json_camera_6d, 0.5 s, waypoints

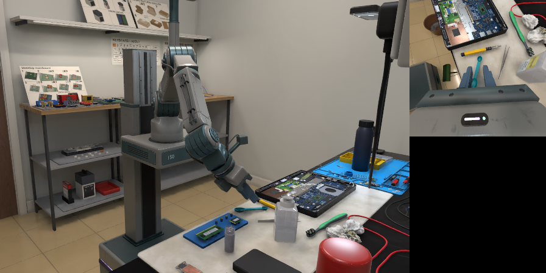R 127 168 877, 60 69 41, 47 12 -88, 24. Base. Camera 409, 2 -97 -23
{"arm": {"position": [0.127, 0.168, 0.877], "rotation": [0.650, -0.716, 0.253, 0.468, 0.115, -0.876], "gripper": 0.024}, "base": [0.000, 0.000, 0.000]}

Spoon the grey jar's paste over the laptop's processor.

{"arm": {"position": [0.134, 0.151, 0.883], "rotation": [0.291, -0.610, 0.737, 0.944, 0.059, -0.324], "gripper": 0.024}, "base": [0.000, 0.000, 0.000]}
